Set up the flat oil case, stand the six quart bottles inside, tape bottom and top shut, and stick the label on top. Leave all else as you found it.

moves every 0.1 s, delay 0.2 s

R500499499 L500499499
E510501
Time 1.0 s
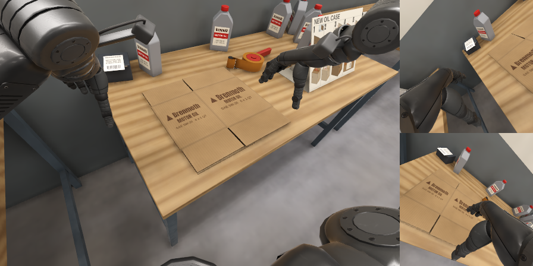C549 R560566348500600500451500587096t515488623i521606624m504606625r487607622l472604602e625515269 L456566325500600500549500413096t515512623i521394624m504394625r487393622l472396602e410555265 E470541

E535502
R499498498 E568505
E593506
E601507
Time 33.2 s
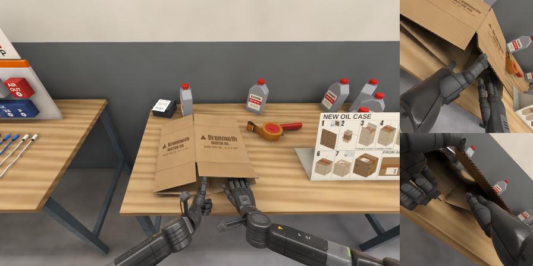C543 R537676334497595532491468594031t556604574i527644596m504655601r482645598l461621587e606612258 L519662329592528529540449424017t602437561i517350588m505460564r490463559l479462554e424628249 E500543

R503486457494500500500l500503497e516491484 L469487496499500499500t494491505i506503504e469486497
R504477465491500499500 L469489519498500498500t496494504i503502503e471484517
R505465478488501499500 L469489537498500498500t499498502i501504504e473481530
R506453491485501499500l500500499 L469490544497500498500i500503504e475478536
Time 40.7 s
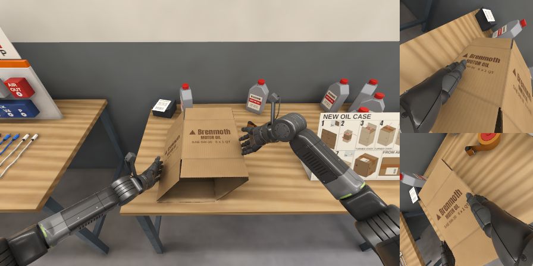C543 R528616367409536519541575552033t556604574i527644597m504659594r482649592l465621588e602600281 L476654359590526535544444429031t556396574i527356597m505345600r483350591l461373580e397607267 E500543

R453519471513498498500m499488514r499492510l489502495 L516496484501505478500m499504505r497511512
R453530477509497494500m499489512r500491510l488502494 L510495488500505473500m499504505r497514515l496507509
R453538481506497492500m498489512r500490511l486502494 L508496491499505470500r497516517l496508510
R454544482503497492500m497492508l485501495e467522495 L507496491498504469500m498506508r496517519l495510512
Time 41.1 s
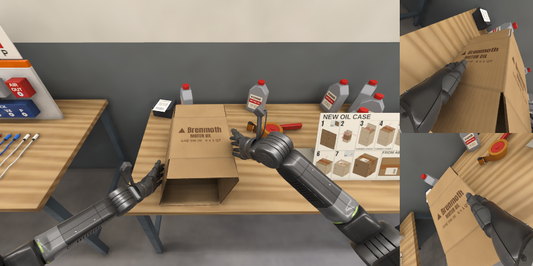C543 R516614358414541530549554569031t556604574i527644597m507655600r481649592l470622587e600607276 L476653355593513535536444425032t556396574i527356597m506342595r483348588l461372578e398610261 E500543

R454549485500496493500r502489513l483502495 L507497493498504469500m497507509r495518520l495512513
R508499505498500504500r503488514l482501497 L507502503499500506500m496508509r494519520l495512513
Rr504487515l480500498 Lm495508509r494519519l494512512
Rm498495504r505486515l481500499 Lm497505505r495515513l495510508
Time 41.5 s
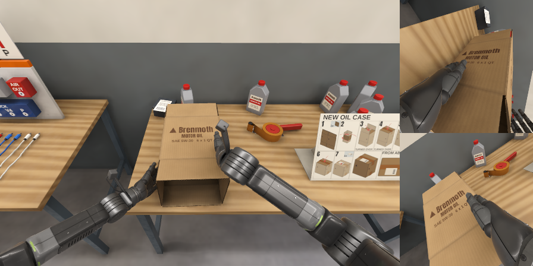C543 R503619355427558536560527576028t556604574i527644597m505650605r479651589l470624581e589612281 L472651354593490534521438424031t556396574i527356597m507345600r485352593l462375583e396608261 E500543

Rm498502498r504490510l501499503 Lm500498499r499510508l501497497
Rr503490509l506499504 Lm502496496r499507505l503493493
Rm498504496r503492507l507500503 L500497498r500505504
Rm499505495r502493506l505500502 Lr500503502l501496496
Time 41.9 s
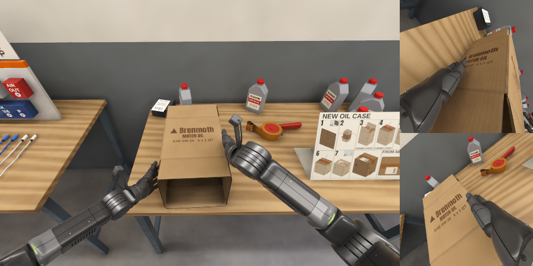C543 R509616356422552535557537573026t556604574i527644597m505645610r483640602l454623582e591611277 L473652354593506535532442425029t556396574i527356597m503348605r478365607l458383590e395610258 E500543

Rm501505494r500496504 Lm500501500r502501501l501498499
Rm501504495r499497503 Lm500501500r503500500
Rr499498502 L502498500500501498500m500496495r504499500
R497501498499499502500m500501499r498499501 L501498499501501496500r503498499
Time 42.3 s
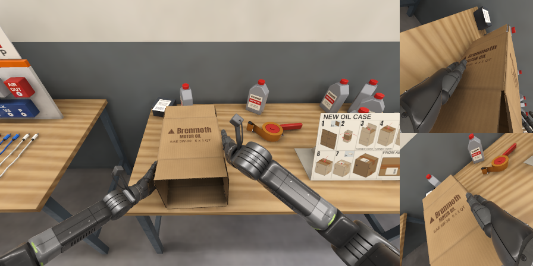C543 R509616356421550535556539573029t556604574i527644597m504652603r485637606l460623585e592611277 L474652354594504535530441425028t556396574i527356597m504352608r478364606l460377585e396609259 E500543

R494503498498498503500r498500500 L499498498501501493500r503499500
R490505497498497505500r498501499 L498498497500500489500r504499499
R488506497497497506500r498500500 L497497497500500486500r503498499
R487507497497497507500r498500500 L497497496500501484500r502498498
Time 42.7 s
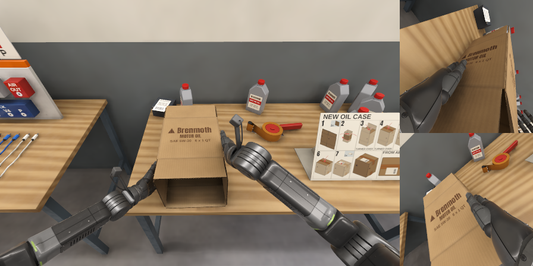C543 R508617355419549533555541573030t556604574i527644597m504653602r484640603l460623585e592611277 L473652354594499534526440425028t556396574i527356597m504350606r481359602l460377585e395609259 E500543

R487507497496497507500r498500500 L498497496500501483500m499497496r501499499
R487508496496496507500r498500500 L499497496500501483500r500500499
R487507496497496507500m500500501r498500500 L500497496500501484500m499498496e505503503
R489507497497497506500r498500500 L500497496501502486500m499498496
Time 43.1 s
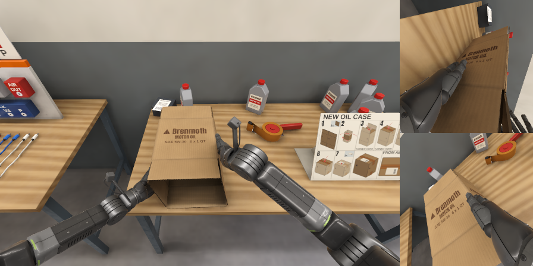C543 R503619354415544528549547573030t556604574i527644597m504654601r483645598l460623585e590613276 L471650353592481535514435425029t556396574i527356597m505348604r484356599l460377585e394607261 E500543

R491505497497498505500m500499502r498498501 L500497497501502489500m499498496
R495503498 L501497498501501493500m499499496r500499498
Rm500500501 Lr500499498
Rm500500499r498498503 Lm500501498r500500498
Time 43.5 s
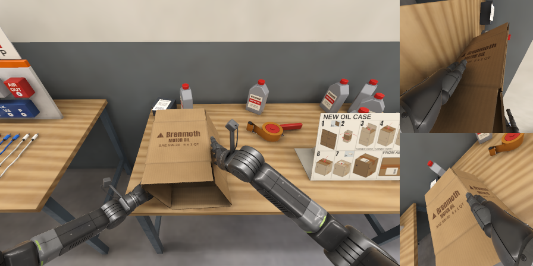C543 R499622353412540524544552573030t556604574i527644597m505654601r483646596l460623585e588614275 L470650352588467534503434425030t556396574i527356597m504346602r483355598l460377585e395608261 E500543

Rm500499501 Lm500501500r500501499
R500500499r497497503 Lm501502503r500504503
R497502499500499499500m499499501r498497503 L501497499501501498500m501501503r500501499
R492506498501499496500e495500504 L499497500501501497500m501502504r500504502
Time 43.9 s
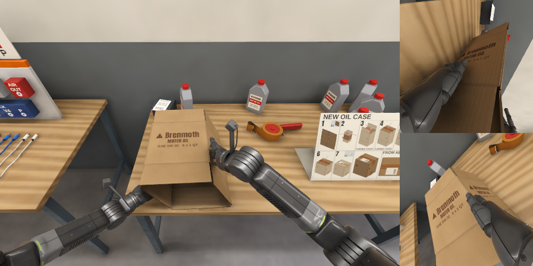C543 R499622353411540524544553573030t556604574i527644597m505653603r482646597l460623585e588614275 L470650351588465534503434425030t556396574i527356597m504347600r483354597l460377585e396608261 E500543

R486512497503499492500m500500499r498498503e488501506 L496497500501500495500m500501502r500499495
R479518496504499488500m500501498e481503507 L494498500501500494500m500501502r501500497
R476521496505498486500m500501497r499499501 L492499499501500493500r501499496
R474522497505498485500m499502496 L491499500501500493500m501501502r500501502
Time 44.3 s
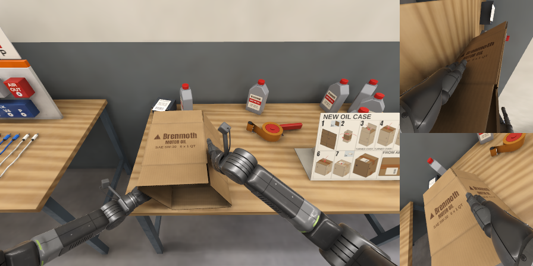C543 R496625353415546525547548574029t556604574i527644597m505651605r481644598l460623585e586615276 L469649351586462534500434425030t556396574i527356597m504346601r482355595l460377585e396608262 E500543

R474523497504499484500m499502496 L489499500501500493500i500499499m502502503r500501503
R474524497504499484500m499503495 L488499500501500494500m502502502
R475526497503499484500m499503494r500499501 L483499499501500495500i500500499m502503504
R475529497502499484500m499504493e468499509 L479499498501500496500i500501501r500501502
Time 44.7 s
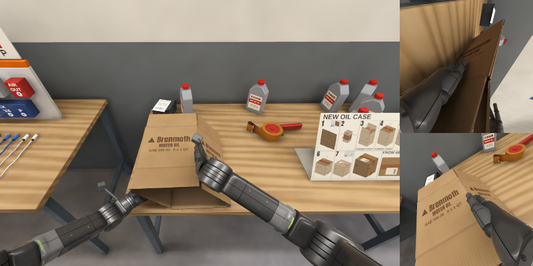C543 R487634352426561527554532578029t556604574i527644597m505652605r481644598l460623585e576616279 L465649352582454534494434425032t556396574i527355595m504345600r482355595l460377585e396608262 E500543

R477529497500499486500m498504492 L477499498m501503503
R482528497499500489500m497503494l499500500 L479499499500500500500i501500500m500505504r500500501
R495515499497500498500m497503493r497496504l498499501 L488496500500500504500m500503503
R513498500495499509500m498498500r496496505l498498502 L502494501499500509500i500498498m499499499
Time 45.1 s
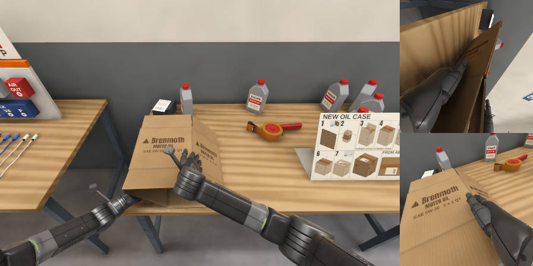C543 R479644352441575530559515579033t556604574i528645595m505658596r484648593l461625583e564616283 L457649351580451534492435424029t556396574i526357598m505347603r482356597l460377585e395607263 E500543

R528482501494499519500m499497504 L515492501499500513500m499497497
R538470502495500524500i497496504m501494510r496495506l498497503e551501488 L521491501499500516500i500498497
R541463503497500524500i499499501m502497507r498495506l500498502e551497488 L522490500500500517500
R541463503498500523500m501498504r499495506l500499501e549495487 L522490501500500517500i500501500
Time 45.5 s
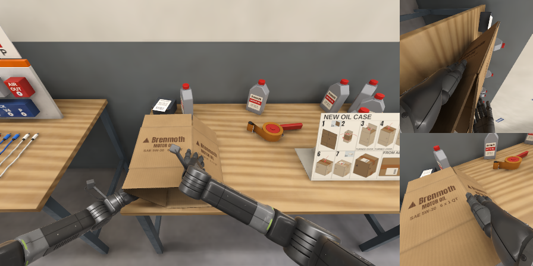C543 R484641352435571528558523578031t556604574i527644597m503656596r482646595l460624584e567616281 L458647351586461534500434425030t556396574i527356597m505347603r482355598l460377585e392604261 E500543

R538474507500499521500i501501499r500496505l501500500e543495484 L520491505501499517500i500501501
R537492515503499519500e539496481 L518492513504499517500
R537510523506499517500r501498502 L516493521507498518500
R538522528508499515500r501498502 L516494526509498519500
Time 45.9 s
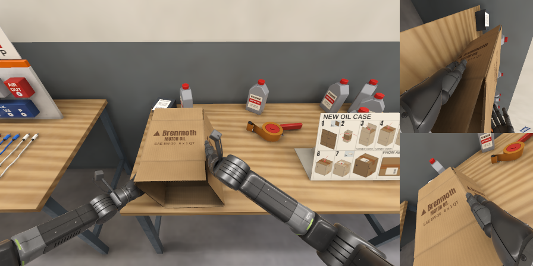C543 R498629354417550527549539578030t556604574i527643597m504654602r480642601l460622585e585615277 L466645353592481535515436425030t556396574i527356596m504347602r482355598l460377585e389603260 E500543

R538528530510498515500r502499501 L515494528509497519500
R538530530511498514500 L515495529509497519500
R534528527511499513500r501502497 L515496526509497517500
R526524523511499511500r500504496 L515498522510498515500
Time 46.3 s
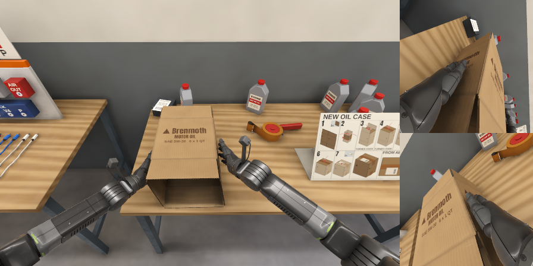C543 R511637365409529529539539583030t556604574i527643597m504654602r482641602l460622585e595614270 L471644363593500536531451419030t556396574i527356597m504347602r482355598l460377585e395608262 E500543

R513519515510500508500r500504496 L516501514510498511500
R498513506510500504500 L517504506510499506500
R488508498509500502500 L516505500509499502500
R486505496507500501500t499500500 L513504498507500500500
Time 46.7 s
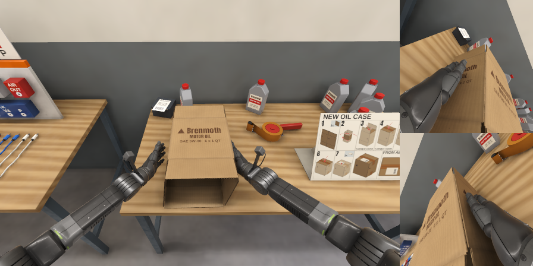C543 R519645372406513530533532589030t556604574i527643597m504654602r482645598l460622585e597611272 L477644370591512539541468414030t556396574i527356597m504347602r482355598l460377585e405614264 E500543

R490503497505501500500 L509503498505500499500l499499499
Rt501499501
Rt502499501i499498502 L506500498
Rt502499502i499498503 Lm500502503r499503504
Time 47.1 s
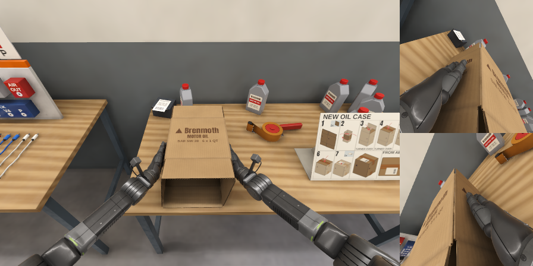C543 R516647372406509532534525591031t555604573i527645595m504654601r483645598l460622585e591615271 L481646371591510541542477412031t556396574i527356597m504345600r483353595l461375583e413620262 E500543

Rm500498502 Lr499504504l499502502
R496498498t498500502 L505499499m500503503
R495498498i499497503 L506499499m500501501r499504505l498502501
R493497498500499500500i499498503 L507498499499503498500m500502502l498503502
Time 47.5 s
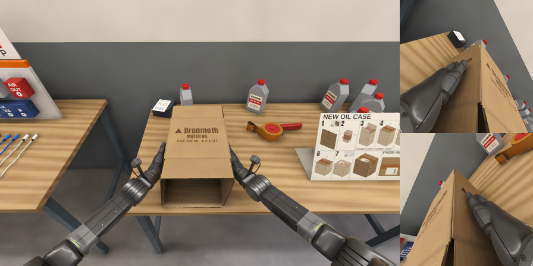C543 R516647372406509533534524591031t557604574i527645595m504654601r483645598l460622585e590617270 L481646371590510541543477412031t556396574i527356597m505345600r483353595l461375583e414620261 E500543

R492493498i499497504 L507493499m499503504r499505505l499504503
R492486497499500500500i499497504m501498503 L507485499m499504505r498506506l499503503
R493473497496499500500t500499502i499495505m501497504r500500499 L507472499496503498500l500503503
R494462497492499501500m501496505 L507460499492503497500i500501501m501503503r500505506l501503503
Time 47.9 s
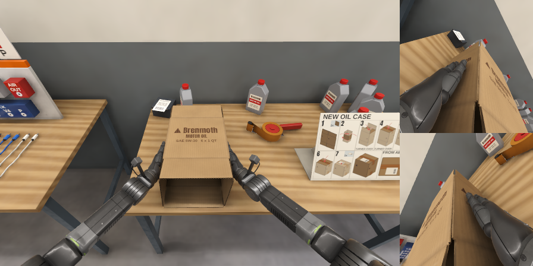C543 R516646372406509534535524590031t555604574i526646595m504655600r482646597l460622585e589617269 L481645371591511541542476413031t556396574i527356596m504345600r482354596l459377584e414620262 E500543

R495451497486498501500t501499501r500498502e522482513 L508450498487503497500r501505506l501503504e465467526
R496447496482498501500t501499501 L508447497483504497500m502504504r501505506e464458532
R496446497480497500500t502499500 L508446497480504498500i500501502m502505505r502505506l502502503e467453536
R496451496479497500500i500495505m501495505 L508450497479504498500r502505506l502503503e476454534
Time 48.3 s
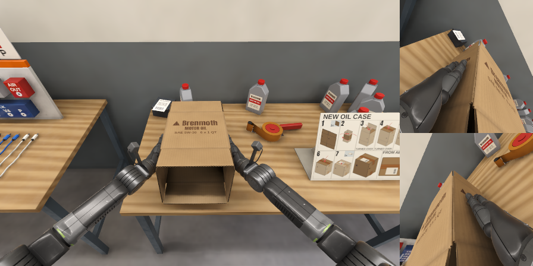C543 R516633372407514535537536586032t556603576i526645595m504655600r482646596l460622585e592617267 L482632371591515540542465416031t556396574i526356596m503346601r481354596l459378585e407614265 E500543

R496455497479496500500t501500499m501495506r500498503 L509454497479504498500l502503503e484458533
R496457497479497501500t500501499i500495506m501494506 L509457497479504497500i500503503m501505505l502502503e490461530
R496461497479497501500t499501499i499496505m500494507r500497503 L509461497479504497500i500504504m501504505
R496464497479497501500i499495506r499498503 L508464498480503497500i500503502
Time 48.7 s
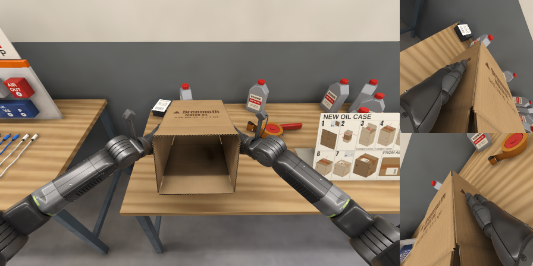C543 R517616372408523530538557573032t557603575i527644595m505655600r483646596l460622585e600606277 L482615371591524534542444429030t556396574i527356597m504347602r482355598l460379587e397599277 E500543

R496469498479496502500r499497503 L509468499480504497500i500500499r501504504l501500501
R496472499479497502500m500493507 L509471500479503497500l500499500
R496476499479497502500i500495506r500499502 L509475501479503497500i500501500
R496479500479497502500i500495506m500493507r500497503 L509479500479503497500l500500499
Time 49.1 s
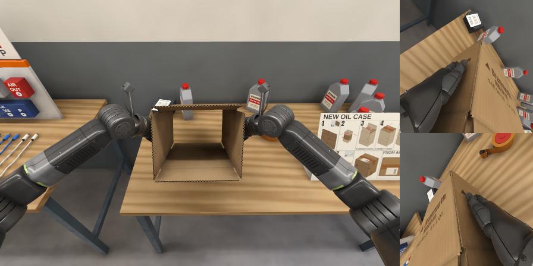C543 R518605372408531523539574555030t556604574i526644596m504655601r482646597l460622585e600596287 L483604371591532526541426446030t556396574i527357597m505346602r483355597l461378587e397587287 E500543

R496483500479497502500 L509483501480503496500m500505505
R496485500479498502500m500493508r500497503 L509486501480503496500i500501502
R496490500479498502500i500496505m500493508 L509490501479502496500
R496494500479498503500 L509494501479502496500m500505506l499499498
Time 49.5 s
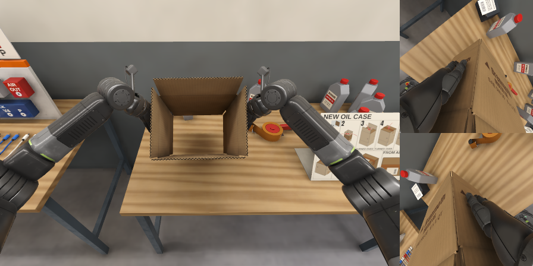C543 R519599373408537514539586533030t556604574i527644597m504654601r482645597l460622585e596587295 L484597372592537515540414468030t556396574i527357596m505346601r483355597l461378587e402580295 E500543

R496498500479499503500i500496504r500497504 L509498502479502497500r500505505l499499497
R496500500479499503500i499495505 L509501502480502497500l499499497
R496505500479499503500i499495505 L509505502480501497500i500502503m500506507l499498496
R496509500479499503500i499496504 L509509502480500496500r501505505l499498496
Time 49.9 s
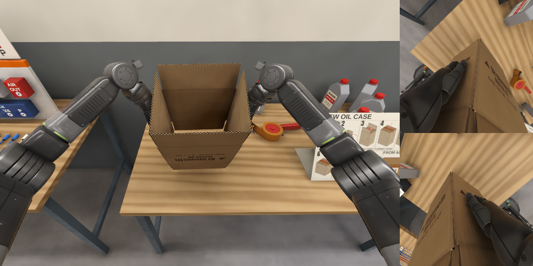C543 R520598373408539504539592508029t556604574i527643598m505654602r482645597l460622585e590581302 L485596373592540503540409492031t556396574i527356596m504346601r482355597l461379587e410575302 E500543

R495513500480499503500i499497503m500493507r500498502 L509513502481500496500i500502503l499499496
R494515499482499503500i499497502 L509515501483500496500l499499496
R494517498488500503500i499497502m500494506 L509518499488500496500m501507508r501506506l500500498
R493518497494500504500i499497501r500499501 L508519498494500496500r501506507l500500501
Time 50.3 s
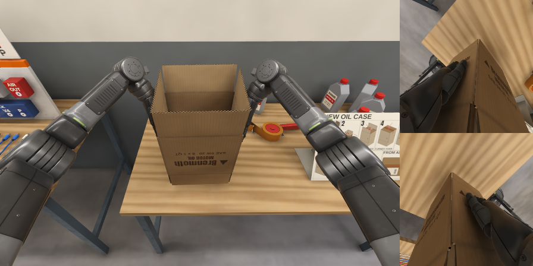C543 R521603374408539493540590483028t556604574i527642599m504652603r482644599l460622585e581576307 L486601374592539493540410516031t556396574i527355595m504345600r482355597l460378585e421571307 E500543

R493515497498500504500i499498500 L507516498m501508508
R493510497i499498500 L506510498
R493504498i499497502 L506504499
Ri500496503r500498502
